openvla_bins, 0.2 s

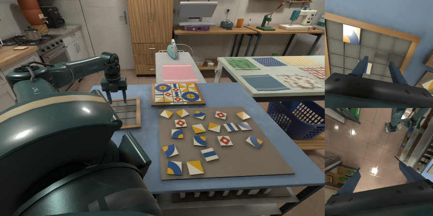R 437 278 -86, 0 79 61, -58 -50 65, 110. L -224 -36 750, -2 79 61, 99 -7 12, 60. Base. Head 55 38. Camera 1407, 0 -79 -61

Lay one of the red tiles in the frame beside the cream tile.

128 128 128 128 128 128 255 164 136 117 128 128 128 138 128 128 128 128 128
